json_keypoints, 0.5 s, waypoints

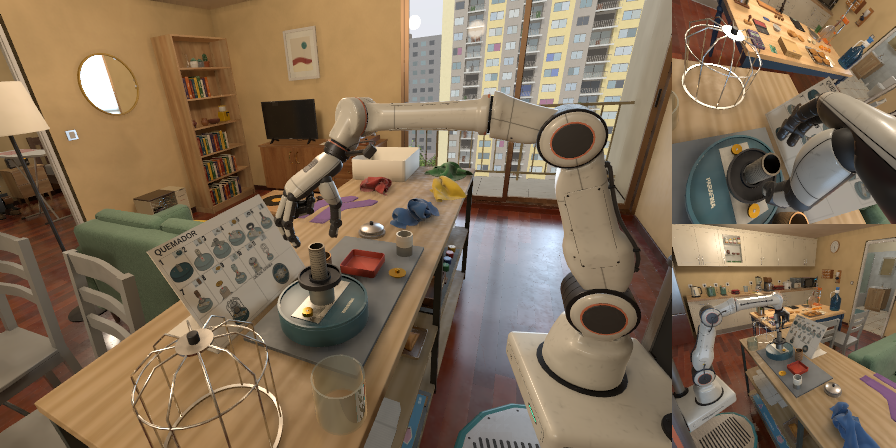R 669 -55 1079, 0 -1 -100, 89 45 0, 73, tips 21 19 177, 34 113 178, 9 113 178, -14 57 94, -31 55 85. Camera 455 656 1426, 20 -89 -40, -98 -18 -8
{"arm": {"points": [669.0, -54.2, 1198.9, 627.7, -75.8, 1079.0, 710.5, -33.8, 1078.8], "thumb": [20.9, 19.3, 176.6], "index": [34.0, 113.4, 177.8], "middle": [9.3, 113.4, 178.2], "ring": [-14.2, 56.9, 94.0], "little": [-30.6, 55.0, 84.9]}}

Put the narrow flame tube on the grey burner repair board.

{"arm": {"points": [668.3, -54.1, 1161.5, 635.5, -71.3, 1041.6, 701.3, -37.9, 1041.5], "thumb": [21.0, 28.0, 176.6], "index": [34.0, 103.4, 177.8], "middle": [9.2, 101.2, 178.2], "ring": [-14.3, 57.4, 93.5], "little": [-30.3, 55.0, 85.0]}}
